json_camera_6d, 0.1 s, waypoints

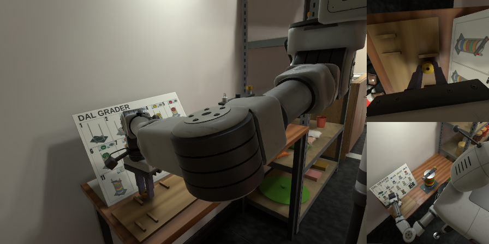R -112 211 620, 8 95 29, -79 -12 60, 27. Base. Camera 407, -9 -95 -30
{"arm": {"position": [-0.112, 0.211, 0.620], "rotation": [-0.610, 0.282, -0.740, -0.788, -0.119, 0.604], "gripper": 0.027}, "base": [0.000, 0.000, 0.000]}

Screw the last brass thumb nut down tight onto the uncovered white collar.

{"arm": {"position": [-0.114, 0.189, 0.612], "rotation": [-0.612, 0.282, -0.739, -0.787, -0.119, 0.606], "gripper": 0.000}, "base": [0.000, 0.000, 0.000]}
